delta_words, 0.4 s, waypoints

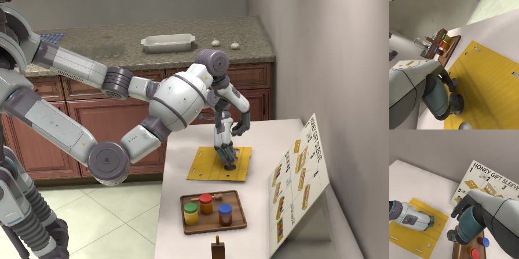R 64 728 1440, -31 94 16, 93 34 -17, 38, tips 21 29 153, 30 87 155, 6 87 155. L 83 945 1550, 37 92 -14, 21 7 98, 0, tips 24 -42 133, 27 -71 136, 9 -55 85. Camera 1815, -3 45 89, 100 7 0

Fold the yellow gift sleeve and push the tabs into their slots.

R left 1 up 1 away 1 tipaway 0 open 1t500500500i500500500m500500500 L left 9 up 43 away 2 tipnear 3 tipright 15 close 1t502491496i502510495m500500497
